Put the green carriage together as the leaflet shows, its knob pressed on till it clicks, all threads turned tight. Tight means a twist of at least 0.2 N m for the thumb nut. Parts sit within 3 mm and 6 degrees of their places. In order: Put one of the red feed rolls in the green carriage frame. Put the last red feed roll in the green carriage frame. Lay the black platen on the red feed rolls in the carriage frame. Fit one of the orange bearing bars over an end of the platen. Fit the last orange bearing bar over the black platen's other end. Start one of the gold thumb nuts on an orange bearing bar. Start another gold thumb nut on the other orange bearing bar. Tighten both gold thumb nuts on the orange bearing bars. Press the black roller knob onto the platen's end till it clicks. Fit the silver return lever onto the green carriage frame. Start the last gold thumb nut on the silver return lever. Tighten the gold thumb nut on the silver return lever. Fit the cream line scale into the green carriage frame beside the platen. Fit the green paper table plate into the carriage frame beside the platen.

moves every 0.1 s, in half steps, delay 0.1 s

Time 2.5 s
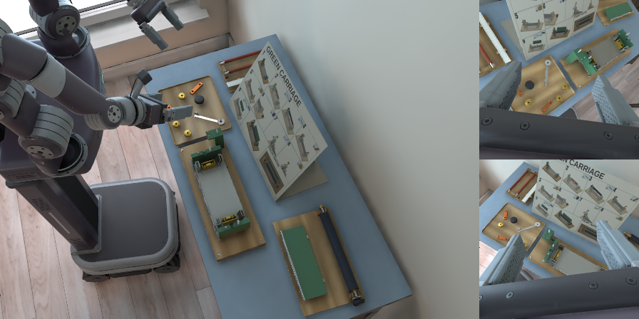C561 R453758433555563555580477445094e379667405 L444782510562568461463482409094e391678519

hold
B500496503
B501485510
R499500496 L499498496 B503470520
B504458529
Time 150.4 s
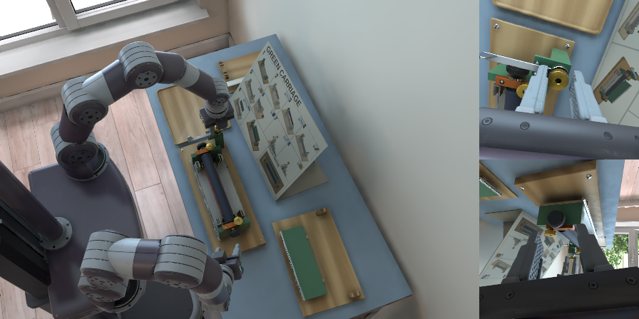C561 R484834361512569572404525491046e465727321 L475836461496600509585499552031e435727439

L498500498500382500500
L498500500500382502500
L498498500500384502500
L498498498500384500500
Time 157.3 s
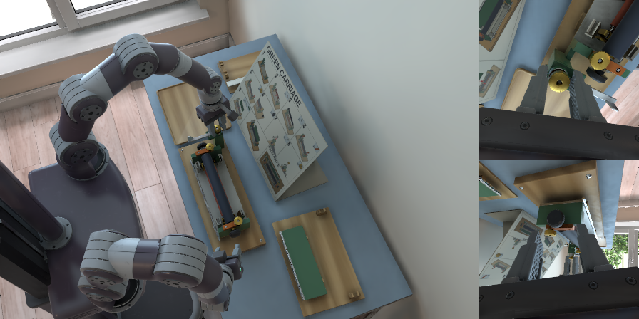C561 R484834361512569572404525491046e466727321 L476837461508599492428500431031e432727445

L500498500502384500500
L498498500502392500500
L498498498500432500500
L498498498500476500500
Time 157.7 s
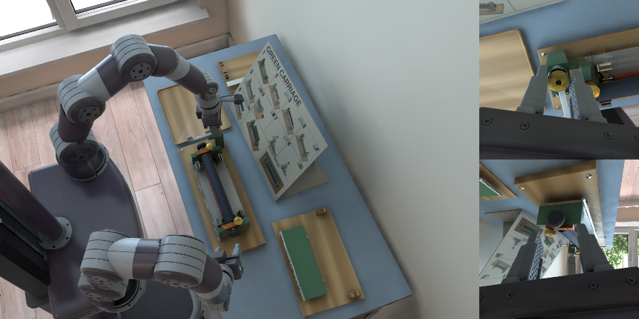C561 R484834361512569572404525491046e465727321 L476837461511599500506500400031e431725443

hold
hold
L498500500500550500469
L498500500500600500500
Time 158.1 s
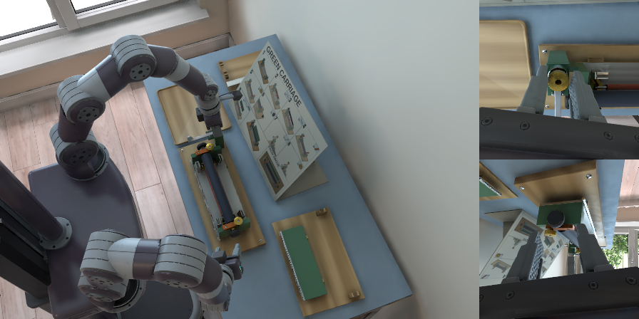C561 R484834361512569572404525491046e466727321 L475837461511599501517499401031e431724442

L498500498500616500500
L498498498500618500500
L498498498498620498500
L498498500498618498500
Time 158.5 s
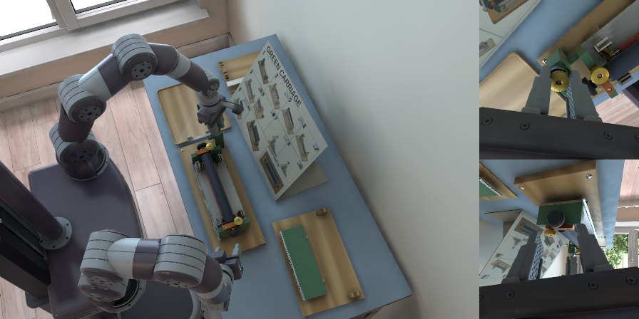C561 R484834361512569572404525491046e466727321 L475837461509599494440500420024e432726444

L498498500500616500500
L498498500500618500500
L498498500500618498500
L500498502500618498500
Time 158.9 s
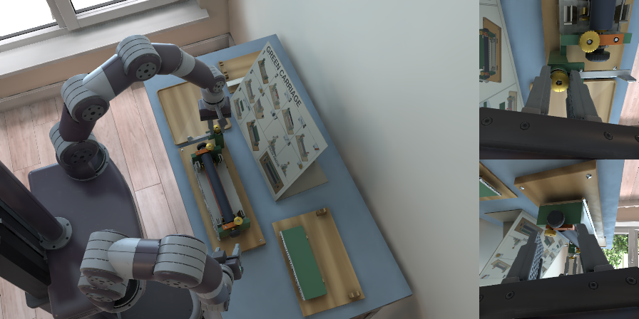C561 R484834361512569572404525491046e465727321 L475837461501599489400500497024e434728446

L500498502500618498500
L500498502500616498500
L500498502500616498500
L502498502498618498500
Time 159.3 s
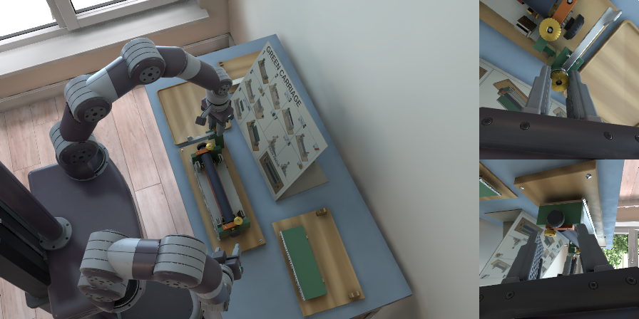C561 R484834361512569572404525491046e465727321 L475837461492599493435500576024e436730444

L502498502498618498500
L502498502498616498500
L502498502498616498500
L502498500498618498500
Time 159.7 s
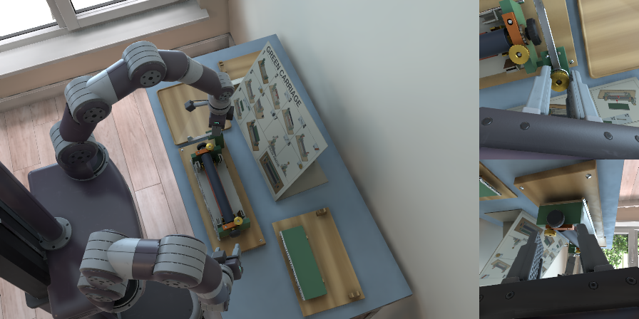C561 R484834361512569572404525491046e466727321 L475837461490599502519500598024e437730442

L502498500498618498500
L502498500498618498500
L502498500498618498500
L502498498498618498500
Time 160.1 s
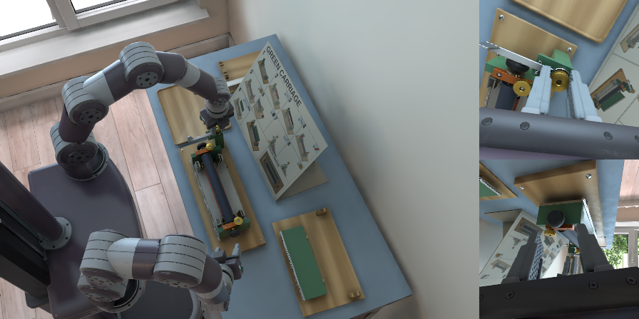C561 R484834361512569572404525491046e466727321 L475837462496600509588500547024e435728440

L502498498500616498500
L500498498500600498500
L500498498500518498500
L500498498500430500510
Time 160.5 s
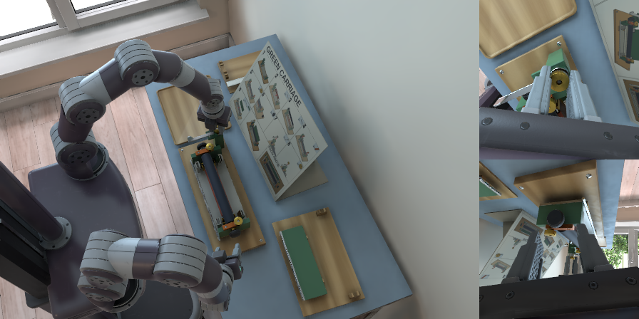C561 R484834361512569572404525491046e466727321 L475837462504599510594500465024e433725439

L500498498500390500507
L500498498502382500500
L498498498502382500500
L496498501500382500500
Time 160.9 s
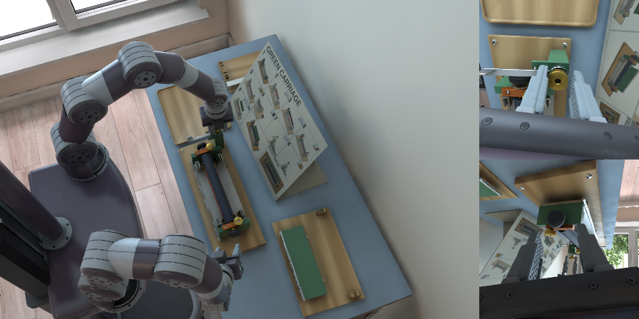C561 R484834361512569572404525491046e466727321 L475837461497599510595500532031e435727439

L496500501500382500500
L498500500500382500500
L498498498500384500500
L498498498500384500500
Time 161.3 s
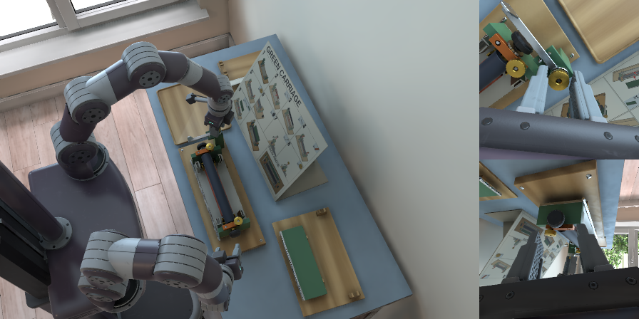C561 R484834361512569572404525491046e465727321 L475837461491600503534500594031e437729441

L498498498502382502500
L498498498500382502500
L498500498500384500500
L500500500500384500500
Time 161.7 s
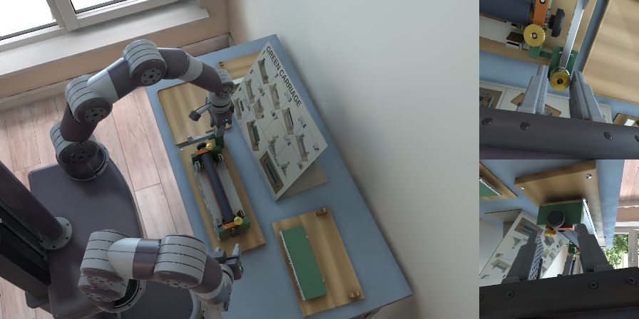C561 R484834361512569572404525491046e465727321 L475837461492599494448500585031e436730444

L500498500500384500500
L498498500502384500500
L498498498502382500500
L500498498500382500500
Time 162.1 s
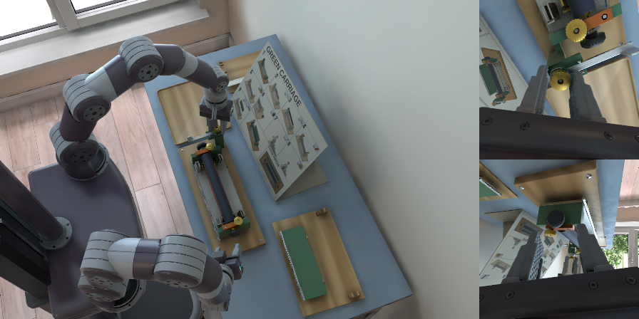C561 R484834361512569572404525491046e465727321 L475837461499599490401501513031e434729446

L500498500500384500500
L498498500500384500500
L498498500500382500500
L498498500500382502500
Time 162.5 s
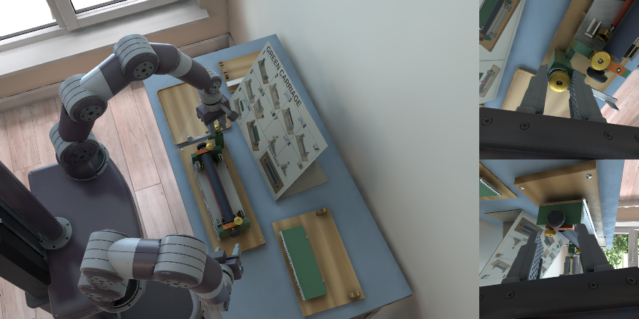C561 R484834361512569572404525491046e466727321 L476837461508599492428501431031e432727445

L498498500500384502500
L500498500502392500500
L498498498502432500500
L498498498500476500500
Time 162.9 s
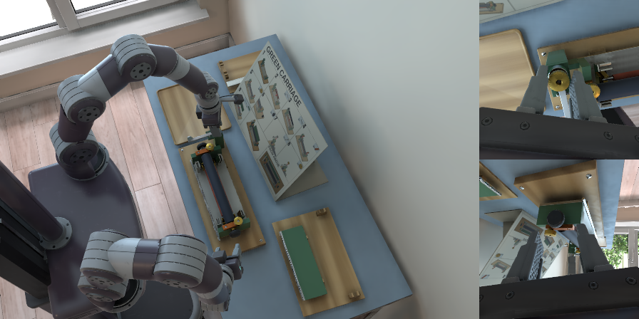C561 R484834361512569572404525491046e465727321 L476837461511599500506500400031e431725443

hold
hold
L498500500500548500469
L498500498500598500500
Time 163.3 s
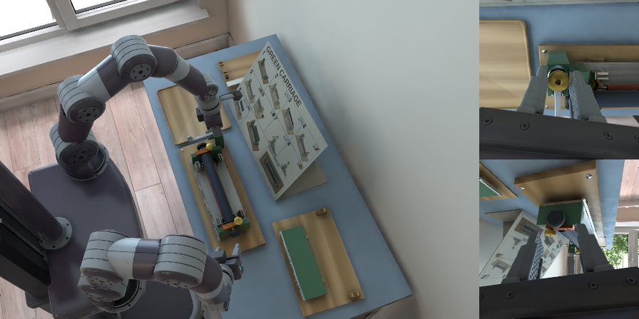C561 R484834361512569572404525491046e466727321 L476837461511599501517499401031e431725442

L498498498500614500500
L498498498498614498500
L498498498498614498500
L498498500500614500500
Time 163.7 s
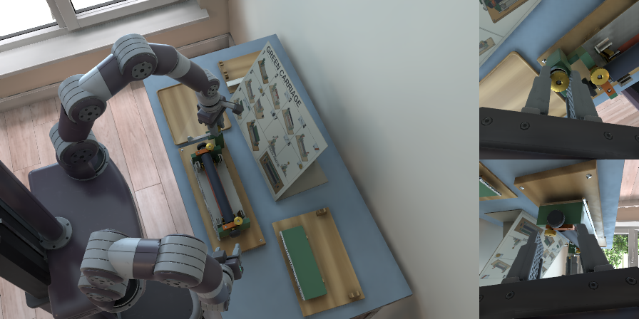C561 R484834361512569572404525491046e466727321 L475837461509599494442500419024e432726444

L498498500500614500500
L498498500500614498500
L498498500498614498500
L500498502498614498500
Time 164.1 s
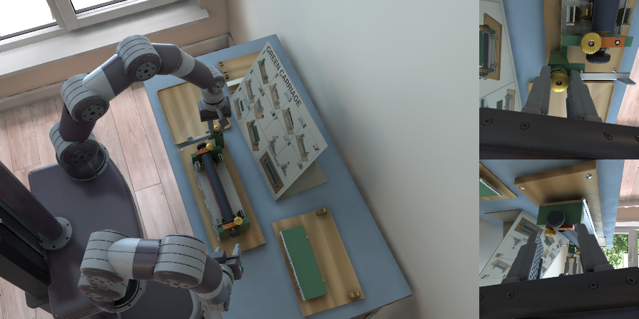C561 R484834361512569572404525491046e465727321 L475837461501599490400501492024e433728445

L500498502500614498500
L500498502500614498500
L500498502500614498500
L502498502500614498500
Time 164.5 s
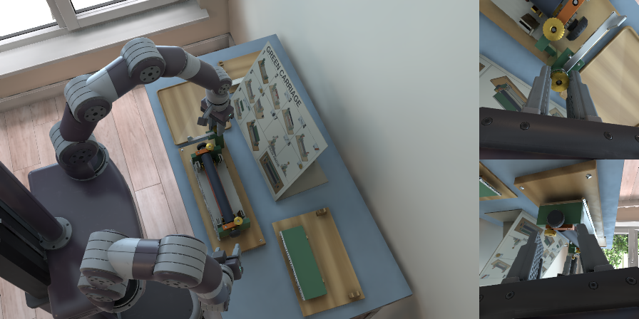C561 R484834361512569572404525491046e465727321 L475837461493599492430501571024e436730445

L502498502500614498500
L502498502499614496500
L502498502497614496500
L502498500498614498500
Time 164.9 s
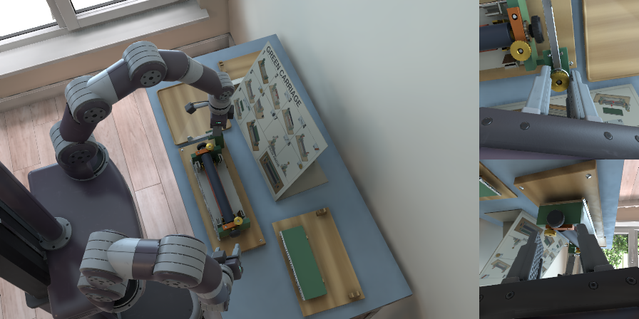C561 R484834361512569572404525491046e466727321 L475837461490599501509500600024e437730442

L502498500500614498500
L502498500500614498500
L502498500498614498500
L502498500498616498500
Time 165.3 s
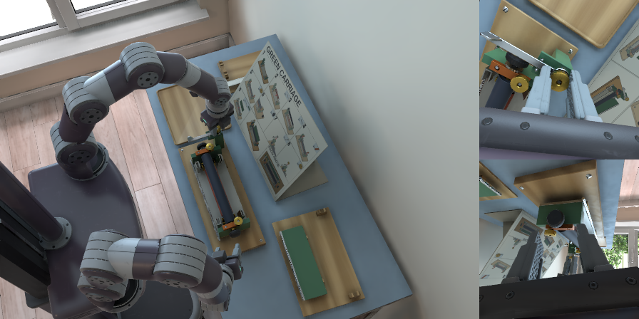C561 R484834361512569572404525491046e466727321 L475837462495599508582499558024e436728440

L502496498500614498500
L502498498500614498500
L500498498500614500500
L500498498500598500500
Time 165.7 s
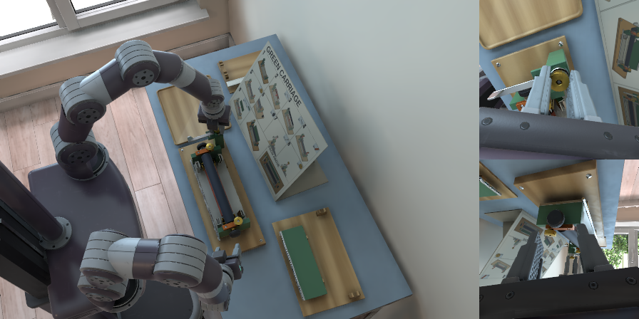C561 R484834361512569572404525491046e466727321 L475837462503599510597499475024e434726440

L500496500500518500500
L500496500500432500510
L500496500500390500507
L498498498502380500500
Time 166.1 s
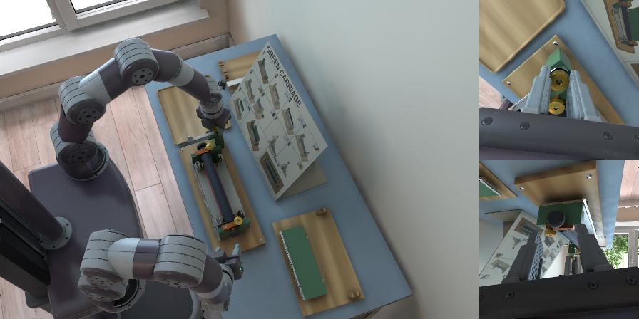C561 R484834361512569572404525491046e466727321 L475837462505599509592499460032e433725440

L496500499502380500500
L496498501500382500500
L496498501500382500500
L498498500500382502500
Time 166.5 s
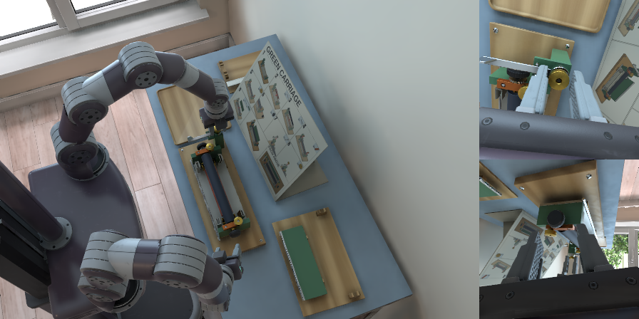C561 R484834361512569572404525491046e465727321 L475837461496600509588499547031e435727440

L498500498500382502500
L498500498502398500469
L498498500500482500500
L498498500498570500500
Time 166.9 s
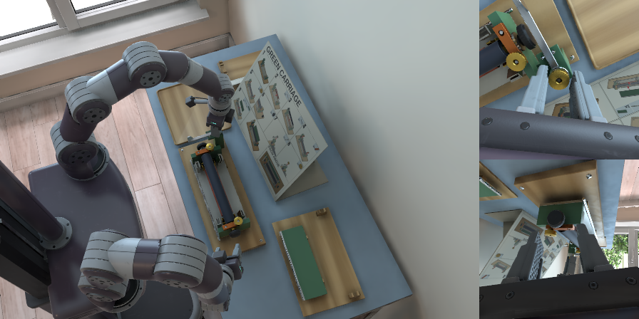C561 R484834361512569572404525491046e465727321 L475837461491600502522500598026e437729441

L498498500500612498500
L498498502500620498500
L498498502500620500500
L500498500500620500500
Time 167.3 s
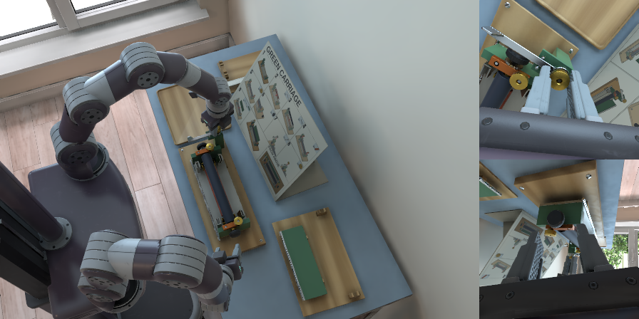C561 R484834361512569572404525491046e465727321 L475837461495600508579499562025e436728440

L500498500498618500500
L500498500498620500500
L500498500498620498500
L500498500500614498500
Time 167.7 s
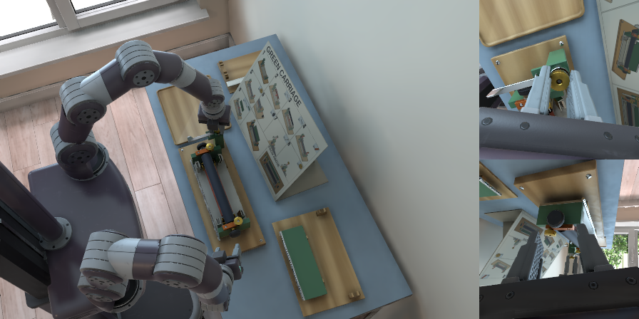C561 R484834361512569572404525491046e466727321 L475837461503599510597499478025e434726439

L500498500500570500500
L500498498500526500500
hold
hold
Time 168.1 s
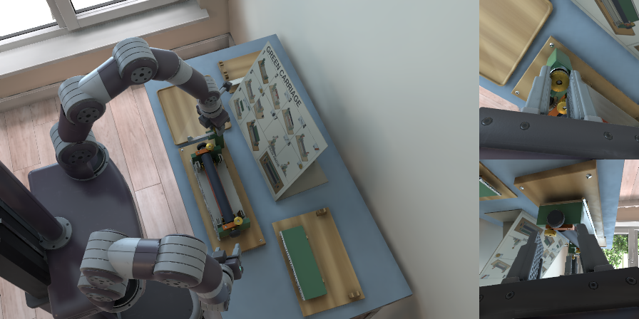C561 R484834361512569572404525491046e466727321 L475837462508599507573499431024e432725440

L498498498500510500500
L498498498500518500500
L498498498500514500500
hold
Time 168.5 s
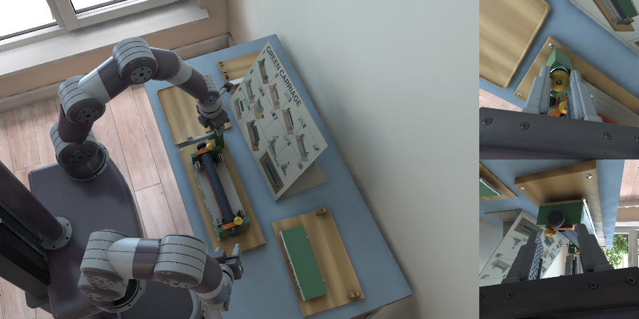C561 R484834361512569572404525491046e465727321 L475837462509599507568499427024e432725441

hold
L500498498500502500510
L500492500500500500516
L499464506501496496500
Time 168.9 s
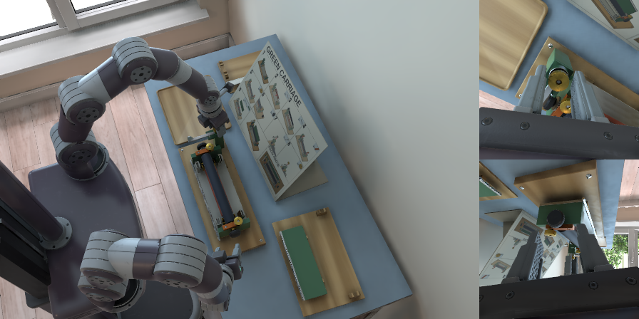C561 R484834361512569572404525491046e466727321 L475837461509599507567499426040e432725441

L501438518502490489500
L511448553509470468500
L520472592517450444491
L524490622525448431500
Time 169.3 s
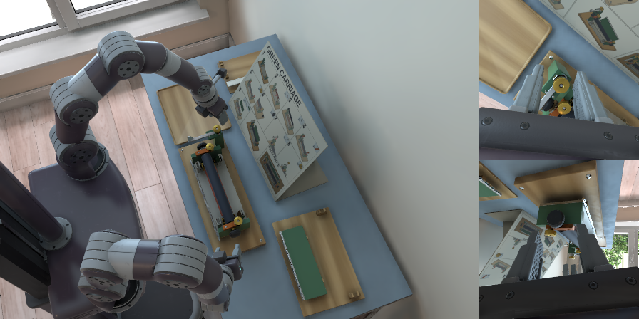C561 R484834361512569572404525491046e466727321 L478827470524596514577490437040e426719440

L526498633534460427508
L520500632545492444500
L515498623554522469500
L512500593554548497500
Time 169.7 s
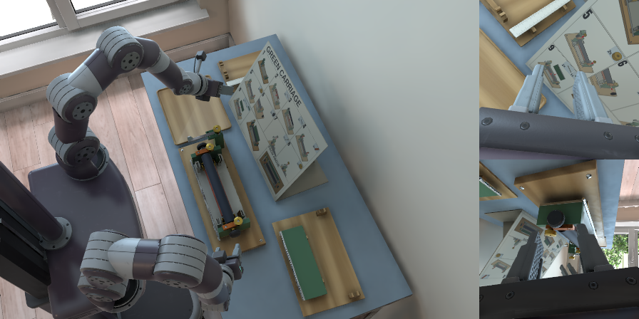C561 R484834361512569572404525491046e466727321 L483826498558569543577470444040e423725450

L507506568548562520500
L509514563529560528500
L505524568511550527500
L498554563500534524500
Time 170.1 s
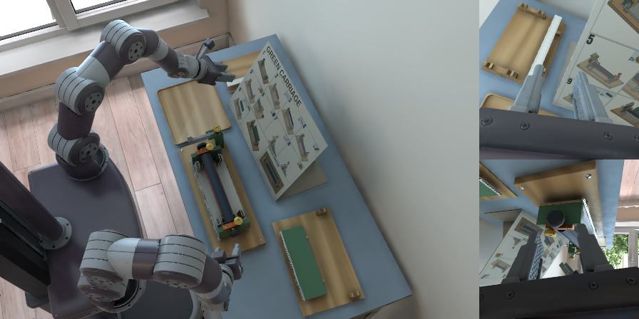C561 R484834361512569572404525491046e465727321 L485829514567566535548498412040e421733463

L496586547495520519500
L499584531494510511500
L499560516495506507500
L497532507
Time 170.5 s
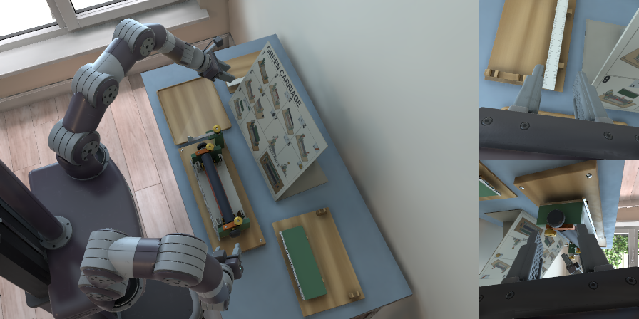C561 R484834361512569572404525491046e465727321 L485845524562575522535500406040e424746476

L498510500
L500500498500500500500
hold
hold
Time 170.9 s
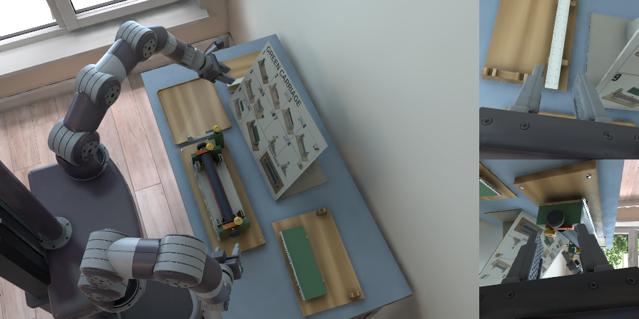C561 R484834361512569572404525491046e465727321 L485848525561576521534499406040e424750478

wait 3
L499496496
hold
hold
L505512503
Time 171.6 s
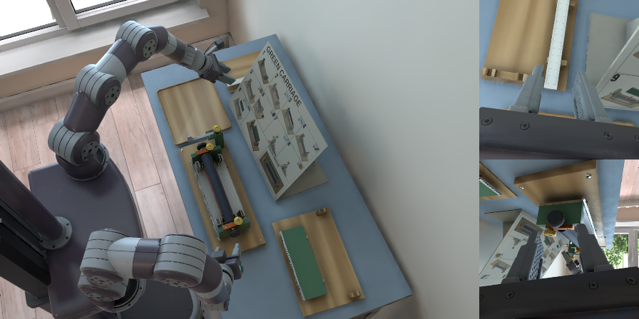C561 R484834361512569572404525491046e465727321 L486848525561576521534499406040e425749478

L510528511
L512544512
L510550511
L505540505
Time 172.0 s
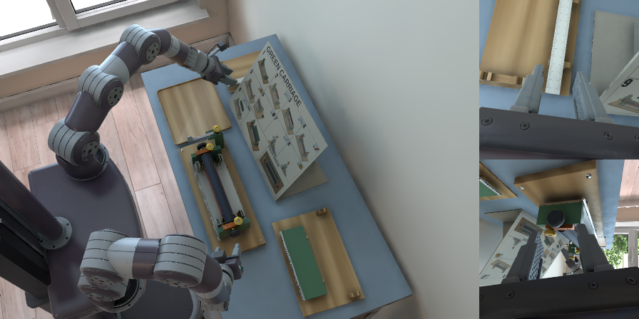C561 R484834361512569572404525491046e465727321 L488854526561576521533499406040e426756479

L500524500
L498510498
L498504498
hold
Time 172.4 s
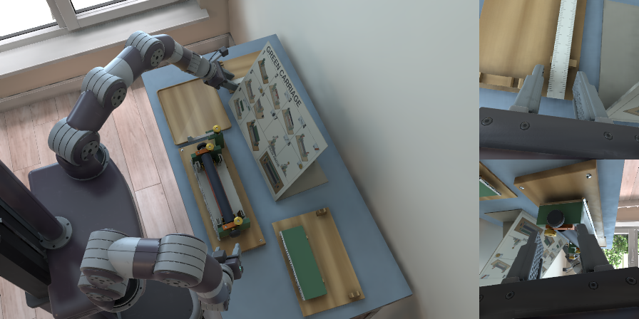C561 R484834361512569572404525491046e465727321 L488860527561576521534499406040e427762481

hold
hold
L500498498500500500460
hold
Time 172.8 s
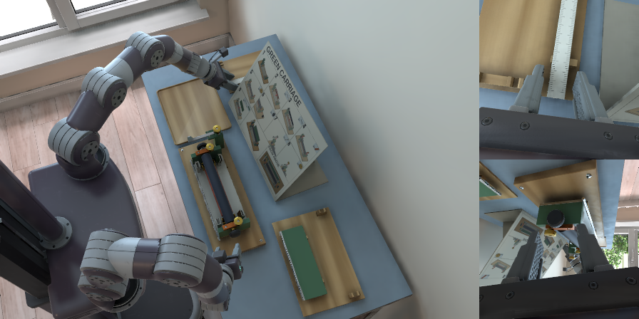C561 R484834361512569572404525491046e465727321 L488861527561576521534499406040e427763481

hold
hold
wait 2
R501488520494488487484 L497466494
R505476544487476474500 L496430488498500500500
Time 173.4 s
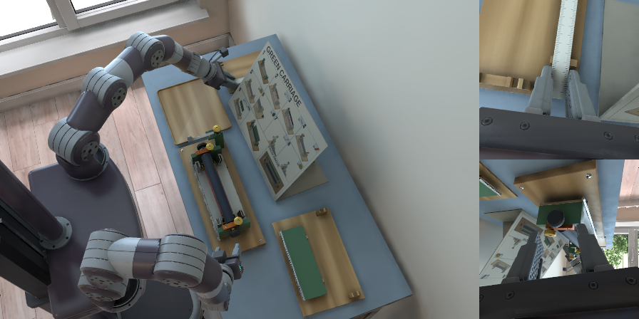C561 R484834362512569571404526490043e465727321 L488860527561576521534499406021e427763481

R509466567481464461500 L492400475494500499500
R513460587477456449500 L487384462491500497500
R516458597478454443500 L488374453489500498500
R519462600478454443500 L487374449489500498500
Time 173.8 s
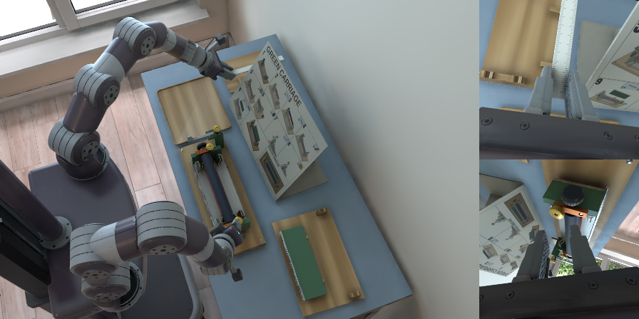C561 R487827379516575564425551459030e456719334 L487838521562576519534495406021e424744476

R519470602479456445500 L487374449488502498500
R520474604479460447500 L490372451488502498500
R518480596482466452500 L490374451488502498500
R514486585484472462500 L487374449488502498500
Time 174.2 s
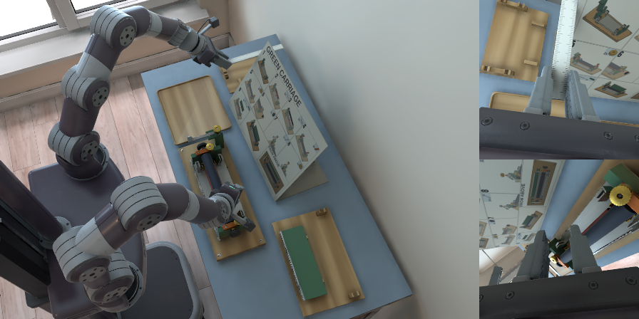C561 R491821402527576558466565431030e445718346 L484811511563576512534487407021e417723465

R511490563485480472500 L483382438486502498500
R507494541491488481500 L481396422484502499500
R503496520496494490500 L474428395477504498500
L467460376471502497500
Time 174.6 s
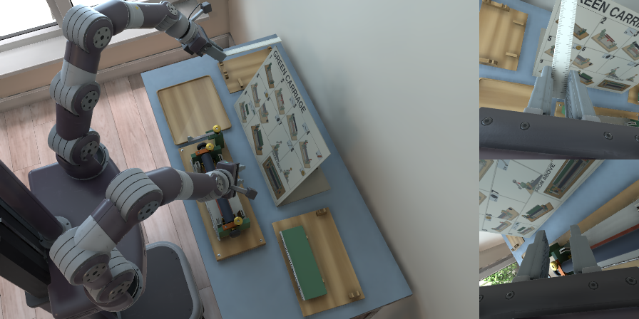C561 R493820415534576555488562422030e441722352 L480788496564576504533476409021e408708450

L466484368467502499500
L466502370467504499500
L465532376470506501500
L466556380470506501500
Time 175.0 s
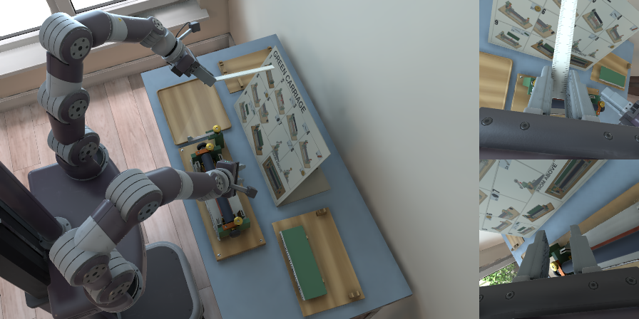C561 R493820415534576555488562422030e441722353 L473787469565574486532456416021e400701438

L466568384470506503500
L466570384470508503500
L464568382472510505500e526526512
L464566384473512507500e537532514
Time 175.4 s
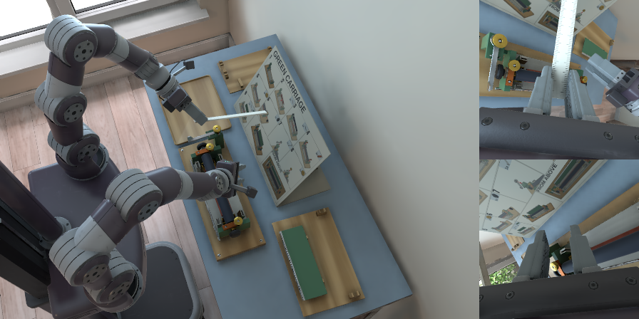C561 R493819415534576555488562422030e441722353 L466802444563570467529439426021e402703437

L466562392473512507500
L468554404477512506500
L476540427483510505500
L484526452488508504500
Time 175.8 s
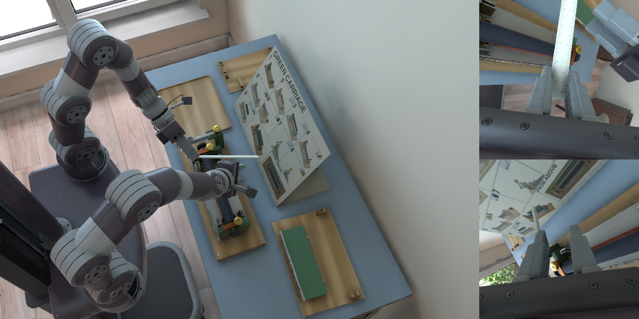C561 R493819415534576555488562422030e441722352 L460815423556566449526428435021e412710441

L490512475494504501500
hold
L497498496
hold
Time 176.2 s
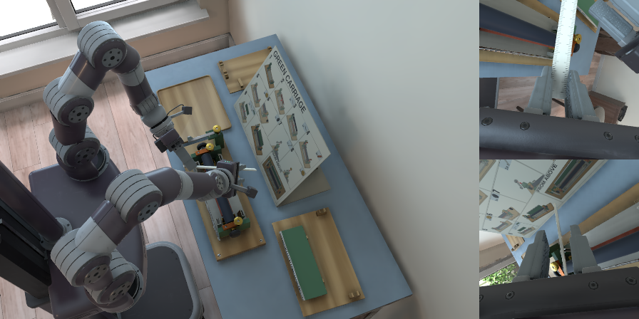C561 R493820415534576555488562422030e441723352 L458818418554564446525426438021e416714443

R498502502
R491516518
R485530531
R484528527
R489518516
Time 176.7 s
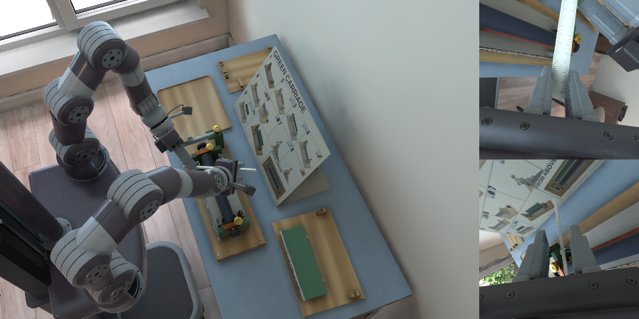C561 R492823419534576555488562422030e441727355 L459818418554564446525426438021e416714442

R493510507
R498504502
hold
hold
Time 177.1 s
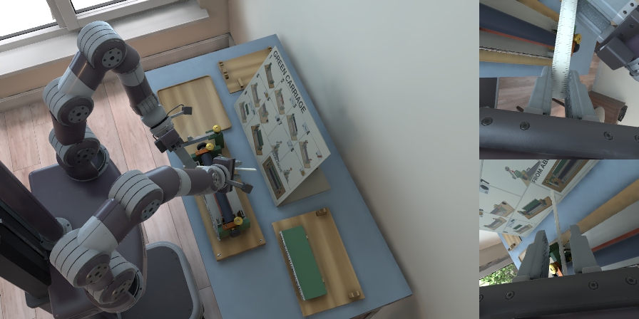C561 R490826421534576555488562422030e440730356 L459818418554564446525426438021e416714442

R498498498500500500470
hold
hold
hold
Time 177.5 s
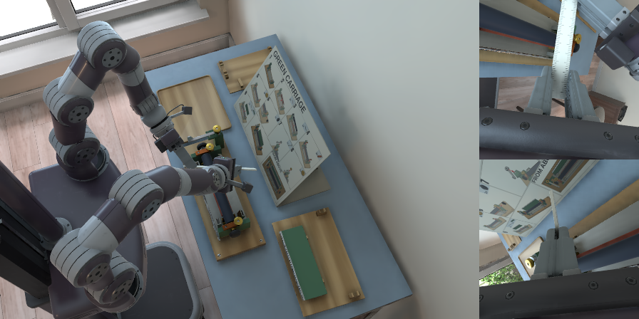C561 R490826422534576555488562422003e440730356 L458818418554564445526426438021e416714442

R498498498500500500500
hold
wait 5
L498500498500500500519
hold
